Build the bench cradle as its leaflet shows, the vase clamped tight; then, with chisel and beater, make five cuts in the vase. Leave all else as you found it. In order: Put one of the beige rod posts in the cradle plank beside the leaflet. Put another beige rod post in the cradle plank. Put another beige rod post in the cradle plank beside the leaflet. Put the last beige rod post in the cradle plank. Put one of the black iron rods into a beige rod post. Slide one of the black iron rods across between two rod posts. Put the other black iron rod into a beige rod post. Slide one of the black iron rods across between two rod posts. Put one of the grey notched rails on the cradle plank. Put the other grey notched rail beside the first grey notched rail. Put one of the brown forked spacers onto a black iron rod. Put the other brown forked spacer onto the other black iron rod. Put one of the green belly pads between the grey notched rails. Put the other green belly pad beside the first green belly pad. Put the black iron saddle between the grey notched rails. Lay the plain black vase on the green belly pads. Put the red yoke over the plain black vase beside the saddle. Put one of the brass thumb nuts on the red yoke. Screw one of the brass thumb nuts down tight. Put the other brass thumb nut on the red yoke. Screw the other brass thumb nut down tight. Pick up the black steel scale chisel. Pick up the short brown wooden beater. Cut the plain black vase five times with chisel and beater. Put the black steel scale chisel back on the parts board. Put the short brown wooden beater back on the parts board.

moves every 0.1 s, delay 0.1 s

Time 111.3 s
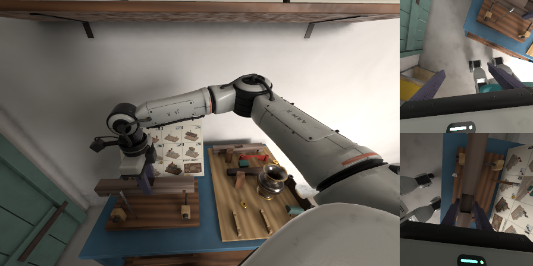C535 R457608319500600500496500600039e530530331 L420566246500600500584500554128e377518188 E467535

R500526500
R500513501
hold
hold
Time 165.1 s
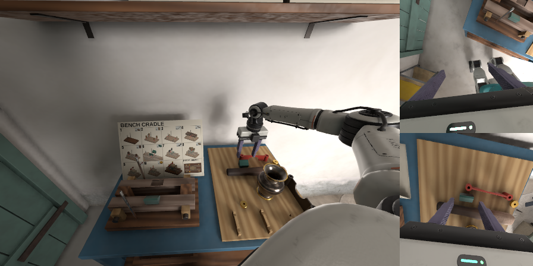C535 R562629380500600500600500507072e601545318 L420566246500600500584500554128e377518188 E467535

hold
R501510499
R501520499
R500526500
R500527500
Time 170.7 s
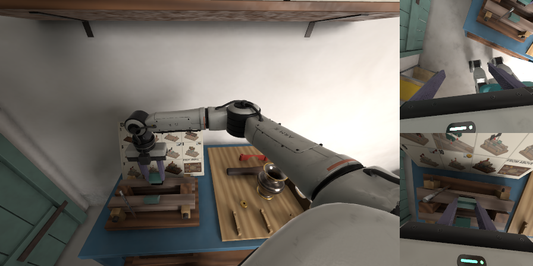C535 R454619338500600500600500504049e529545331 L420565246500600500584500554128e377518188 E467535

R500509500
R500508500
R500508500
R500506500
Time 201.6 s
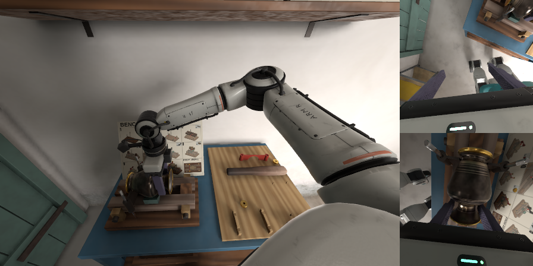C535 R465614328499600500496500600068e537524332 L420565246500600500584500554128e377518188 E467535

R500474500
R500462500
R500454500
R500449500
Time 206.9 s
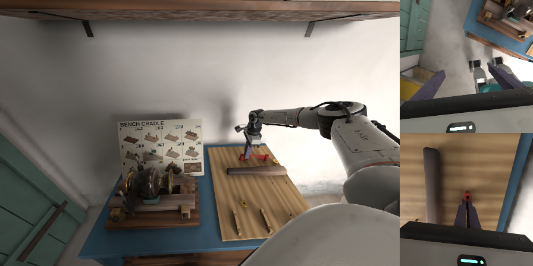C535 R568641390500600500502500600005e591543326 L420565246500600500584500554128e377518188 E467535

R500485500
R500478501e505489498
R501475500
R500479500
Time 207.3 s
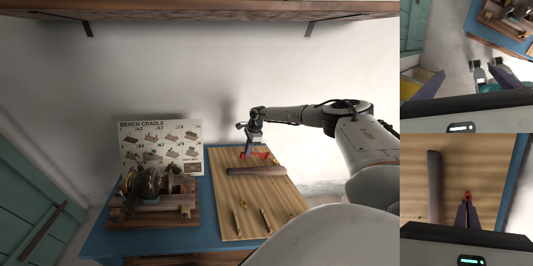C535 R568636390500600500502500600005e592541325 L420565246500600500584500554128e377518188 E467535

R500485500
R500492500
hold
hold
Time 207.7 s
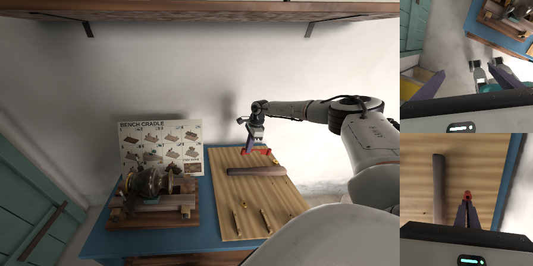C535 R568630390500600500502500600005e594539324 L420566246500600500584500554128e377518188 E467535

R497487499500501499500
R491476496500503499500
R476475490500507499500
R462479485500512499500
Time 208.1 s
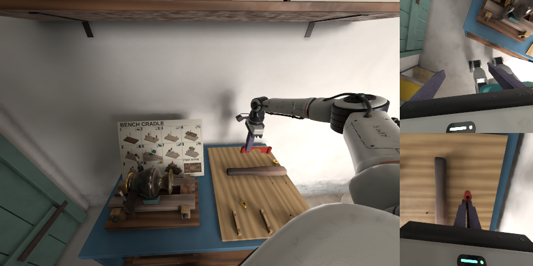C535 R566625389500600500505500600005e595537323 L420566246500600500584500554128e377518188 E467535

R454481482500515500500
R452483481500516500500e489488505
R453484480500516500500
R453483480500516500500
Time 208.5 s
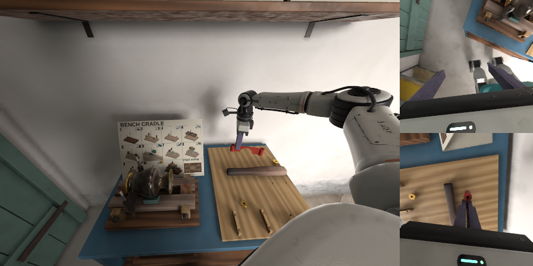C535 R547617382500600500526500597005e592533324 L420565246500600500584500554128e377518188 E467535

R453483481499516500500
R452483481499515500500
R452483481500515500500e475486508
R452483481500516500500
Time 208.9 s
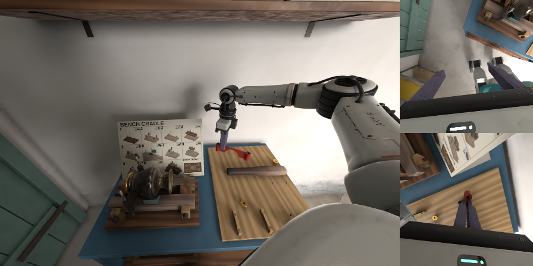C535 R526609373501600500549500587005e584528328 L420565246500600500584500554128e377518188 E467535

R453483481500516500500
R453484480500516500500
R453483481500516500500
R452483481500516500500
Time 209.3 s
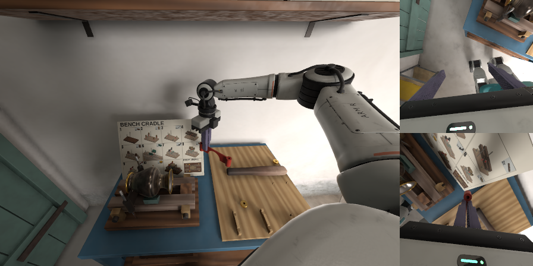C535 R504602365500600500569500573005e570523331 L420565246500600500584500554128e377518188 E467535

R452483481500516500500e463486500
R453483480500515500500e461486498
R453483481500515500500e460489496
R453484481500516500500e459491494
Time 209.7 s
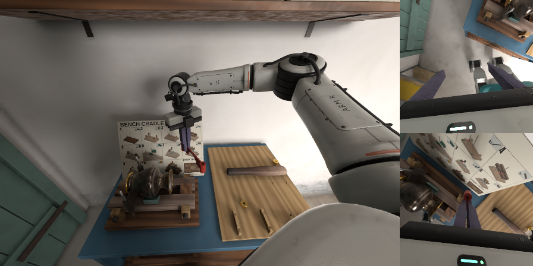C535 R483595356500600500584500554005e553517332 L420565246500600500584500554128e377518188 E467535

R452483481500516501500e459491491
R453483481500516500500
R453483481500516500500
R452484481500515500500
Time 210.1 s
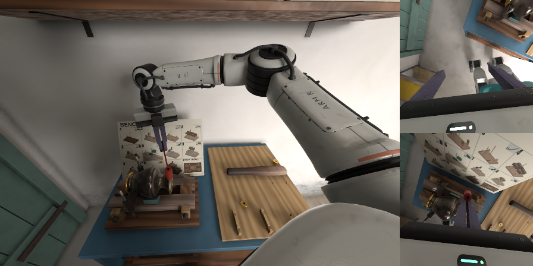C535 R462588348501600500595499531005e533514328 L420565246500600500584500554128e377518188 E467535

R454486481500515500500
R458491482501514501500
R472503488501509501500
R487513495500504500500
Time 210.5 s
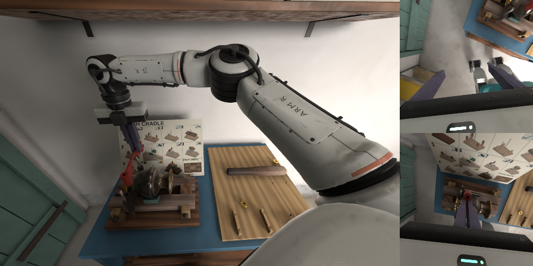C535 R441582340501600500600499508005e513514319 L420565246500600500584500554128e377518188 E467535

R496511500
hold
hold
hold
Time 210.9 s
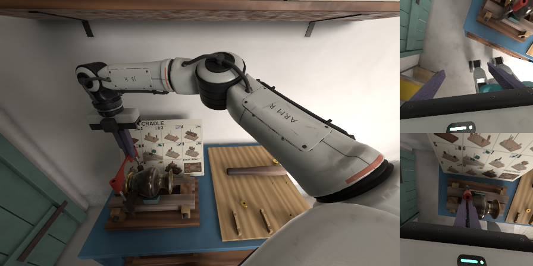C535 R438586339501600501600499504005e510517318 L420565246500600500584500554128e377518188 E467535

hold
R500499500499500501500
R500502500
R500506500
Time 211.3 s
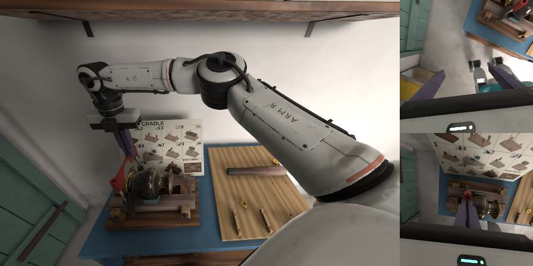C535 R438586339500600500600500504005e510516318 L420565246500600500584500554128e377518188 E467535

R500509500498500500500
R500509500
R500510500
R500511500
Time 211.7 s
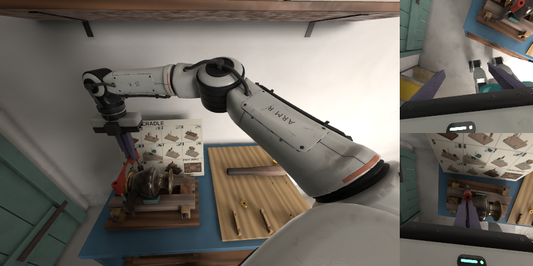C535 R438591339500600499600500504005e510519319 L420565246500600500584500554128e377518188 E467535

R500515499
R500519499
R500520500
R500518500
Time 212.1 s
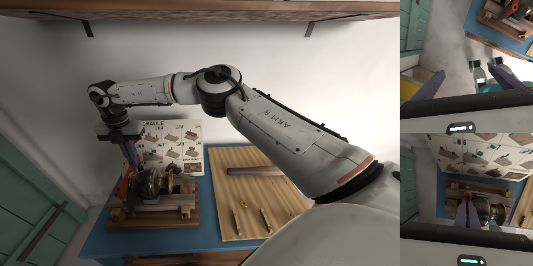C535 R438598339500600499600500504005e510522320 L420565246500600500584500554128e377518188 E467535

R500515499
R500511499
R500507500
hold
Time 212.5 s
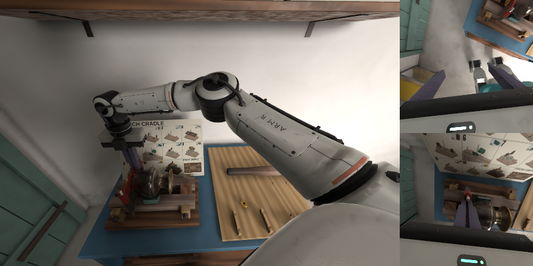C535 R438604339500600499600500504005e510525320 L420565246500600500584500554128e377518188 E467535

hold
hold
R501502500500500500514
R500500500500500500511
R500500500
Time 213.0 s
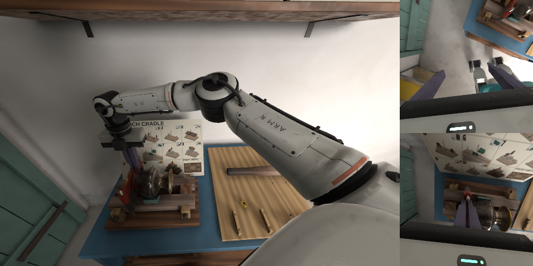C535 R437604339500600499600500504005e509525321 L420565246500600500584500554128e377518188 E467535

hold
hold
hold
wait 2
R500488500
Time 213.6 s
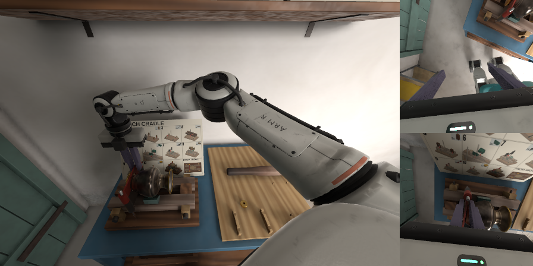C535 R437604339500600499600500504016e509525320 L420565246500600500584500554128e377518188 E467535

R501476500500500500510
R507465499500499500500
R516462498500498500526
R531477497500496500500e533475511
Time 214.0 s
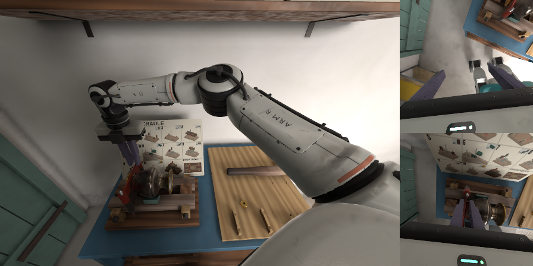C535 R439595339499600499600501505019e512520320 L420565246500600500584500554128e377518188 E467535

R545496494500494499506e546481516
R551506493500493499500e551490517
R551508493499493500504e551494514
R551509493499493500500
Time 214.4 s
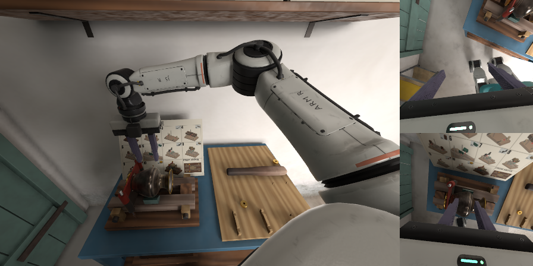C535 R456590336500600500599500513047e530512327 L420565246500600500584500554128e377518188 E467535

R552509493499493499500
R552509493499493499500
R551509493500492499500
R551510493500492499500
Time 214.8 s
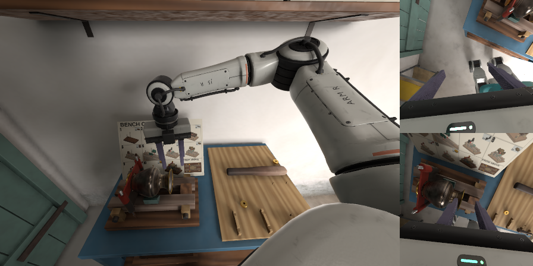C535 R476593334499600500598501522051e553511330 L420565246500600500584500554128e377518188 E467535

R551509494500493499500
R552510494499493499500
R551509493499493499500e548512488
R551509493500493499500e548515484
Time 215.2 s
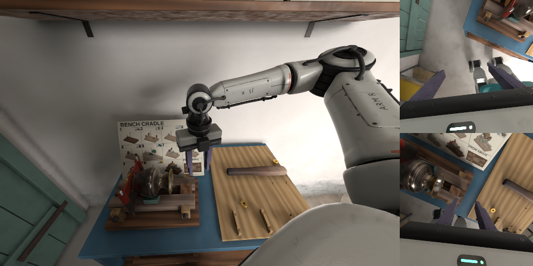C535 R502598330499600500594501535051e576516328 L420565246500600500584500554128e377518188 E467535

R551509493500493499500e550520480
R551509493500493499500e550529476
R551509493500493499500e548536471
R550513494500493499500e544539466
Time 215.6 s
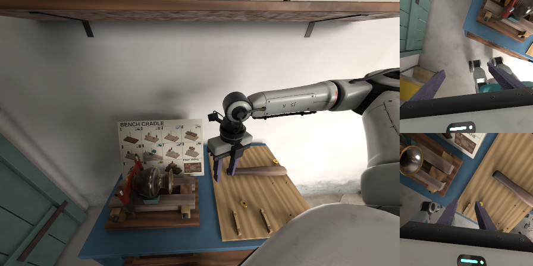C535 R524602327499600500589501545051e599525318 L420565246500600500584500554128e377518188 E467535

R547519495500493499500
R536531496500495499500
R525541497500497498500
R513546498
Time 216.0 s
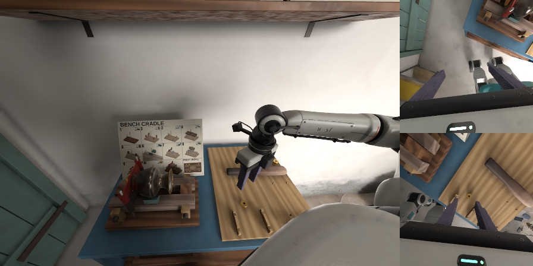C535 R544611324498600500585501553051e616542302 L420565246500600500584500554128e377518188 E467535

R504546500
R501537500500500500500
R500525500
R500512500
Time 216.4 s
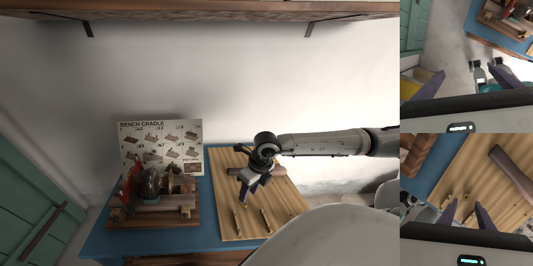C535 R547630323500600500584500554051e616542302 L420565246500600500584500554128e377518188 E467535

hold
R500500500
hold
R499501500
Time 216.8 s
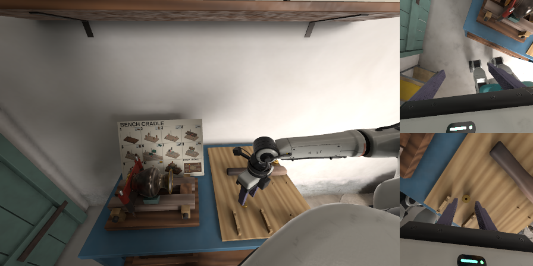C535 R547633323500600500584500554051e616542303 L420565246500600500584500554128e377518188 E467535

R499508500
R499515500
R499520500
R499522500
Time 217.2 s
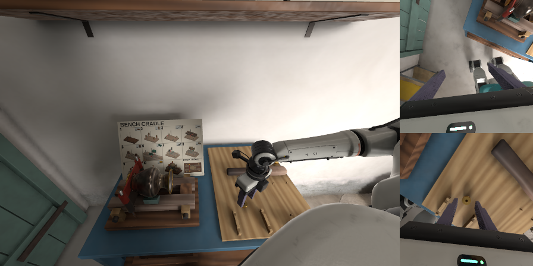C535 R547638323500600500584500554051e614542305 L420565246500600500584500554128e377518188 E467535

R500520500e494504507 Le500500501
R500515500e497505503
R501509500
R499502501
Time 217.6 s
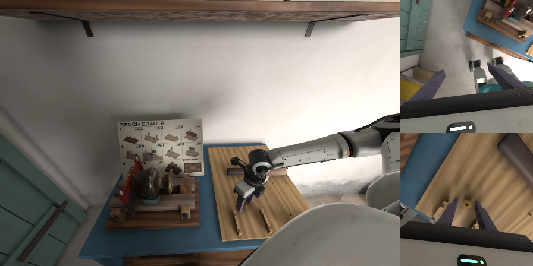C535 R547646323500600500584500554051e611543309 L420565246500600500584500554128e377518188 E467535

hold
R500499500500500500460
R500500500500500500460
R500500500500500500460
hold
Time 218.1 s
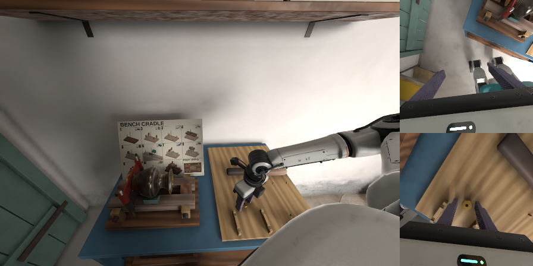C535 R547646324500600500584500554041e611543309 L420565246500600500584500554128e377518188 E467535

R500500500500500500470
hold
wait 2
R500488500
R499476500500498500500
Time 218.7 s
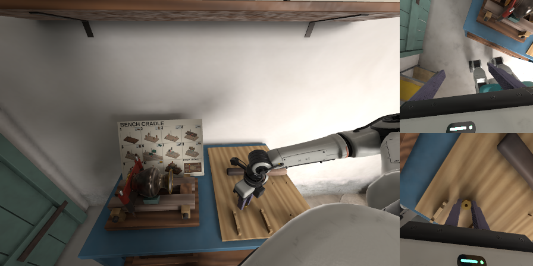C535 R547646324500600500584500554029e611543309 L420565246500600500584500554128e377518188 E467535

R492468498500492500500
R484465497499484500500
R477471497499477500500
R473481497500472500500
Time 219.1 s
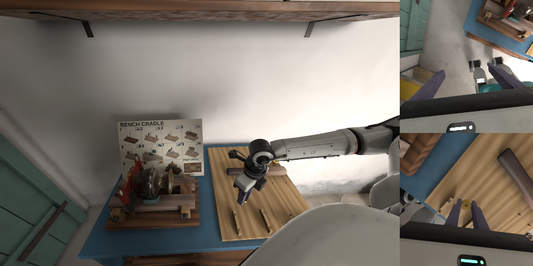C535 R543633323500600500576500565029e613542307 L420565246500600500584500554128e377518188 E467535

R471485496500470500500
R470485496500470500500
R471485496500470500500e472490522
R471485496500470500500e473489520
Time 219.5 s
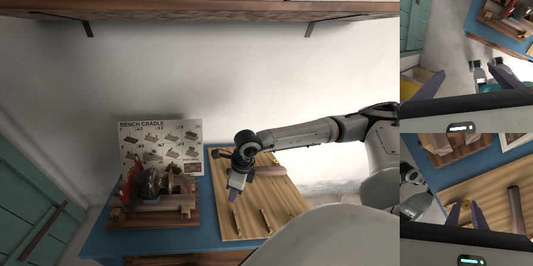C535 R530625321500600500540500591029e603539317 L420565246500600500584500554128e377518188 E467535

R471485496500471500500e473491518
R471485496500471500500e471489517
R470485496500470500500
R470486496500470501500
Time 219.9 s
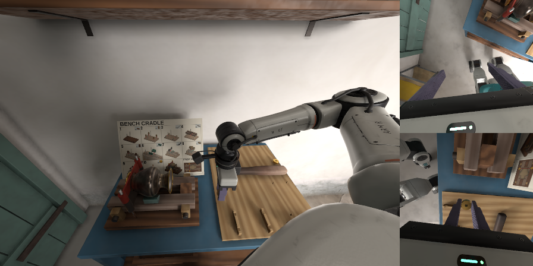C535 R517618320500600500495500600029e590534325 L420565246500600500584500554128e377518188 E467535

R471485496499470501500
R471484496500470500500
R471485496500471500500
R471485496500471500500
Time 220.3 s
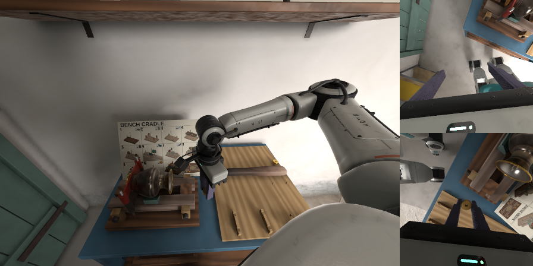C535 R504612318500600500450500587029e577531331 L420566246500600500584500554128e377518188 E467535

R471485496500470500500e471490505
R471485496500470500500e470489503
R470485496500470501500e472492502
R471485496500470501500e473494501
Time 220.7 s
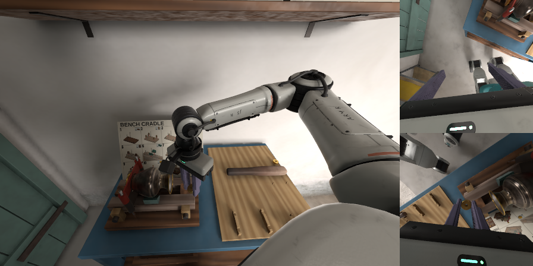C535 R491605316501600500417501556029e563526333 L420565246500600500584500554128e377518188 E467535

R471485496500470500500e471494500
R471485496500471500500e472494499
R470485496500471501500
R471485496500470501500
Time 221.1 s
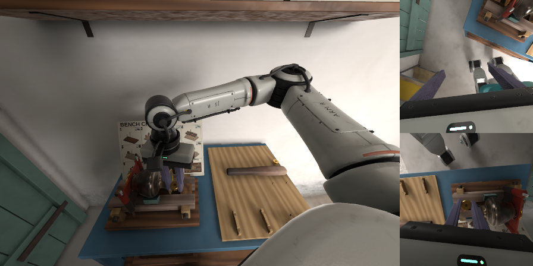C535 R478598314500600500401500513029e550523334 L420565246500600500584500554128e377518188 E467535

R471485496500470500500
R470485496500470500500
R471485496501470500500
R471485496501470500500
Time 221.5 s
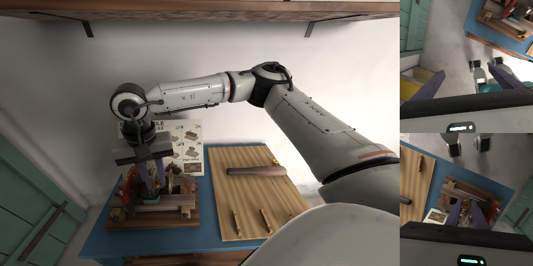C535 R466592313500600499404500473029e537522332 L420565246500600500584500554128e377518188 E467535

R471484496500470501500
R471485496500470501500
R471485496501470500500
R471488496501471500500
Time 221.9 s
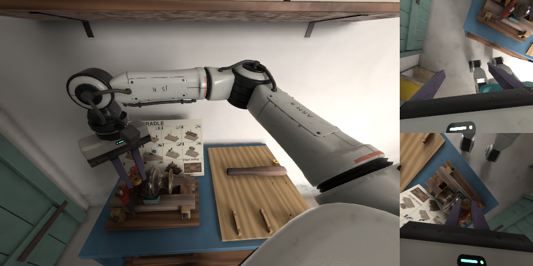C535 R454585311500600499426500432029e525521328 L420565246500600500584500554128e377518188 E467535

R473500497500473501500
R478515498500477501500e480507491
R487521499500486501500
R495520499501495501500
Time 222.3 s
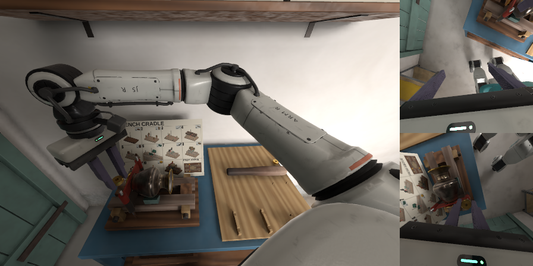C535 R440585310501600499465500406029e514522322 L420565246500600500584500554128e377518188 E467535

R499513499
R500504500500500500500
hold
hold
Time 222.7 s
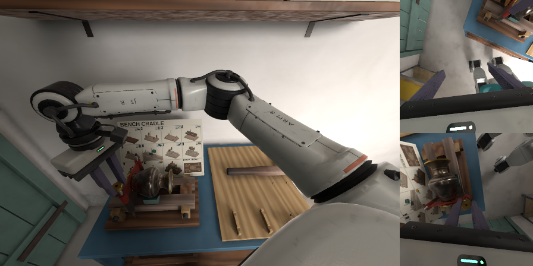C535 R439590309500600500469500405029e513525323 L420565246500600500584500554128e377518188 E467535

R500505500
R499509500
R499509500
R500508500
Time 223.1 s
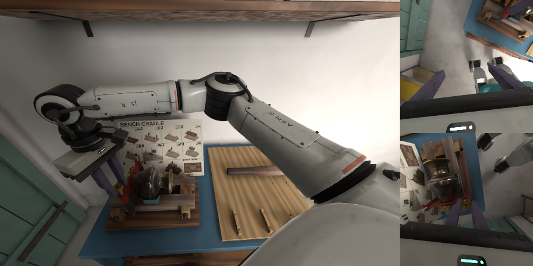C535 R439592309500600500469500405029e512526323 L420565246500600500584500554128e377518188 E467535

R500510500500500500500
R499509500
R499508500
R499508500
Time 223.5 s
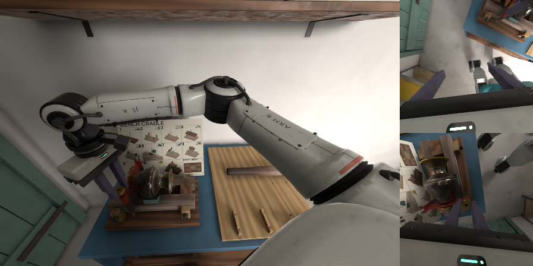C535 R439596309501600500469500405029e512528323 L420565246500600500584500554128e377518188 E467535

R499507500
hold
hold
R499506500500521500500
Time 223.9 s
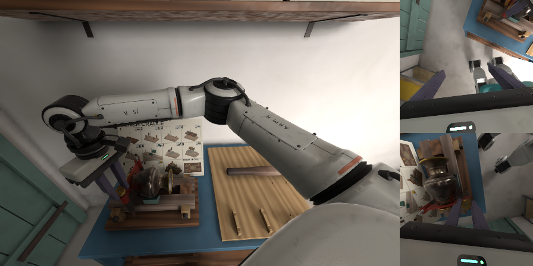C535 R439597309500600500469500405029e512528323 L420565246500600500584500554128e377518188 E467535

R499506500500543500500
R499505500500551500500
R499505500500551500500
R499504500500551501500
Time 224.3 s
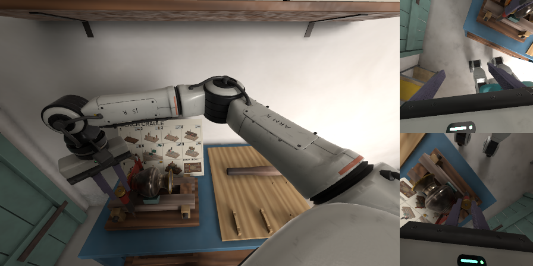C535 R439597309501600500420500440029e512528323 L420565246500600500584500554128e377518188 E467535

R499504500500551501500e501495500
R499504500499551500500e500494499
R499504500499551500500
R499504500500552500500
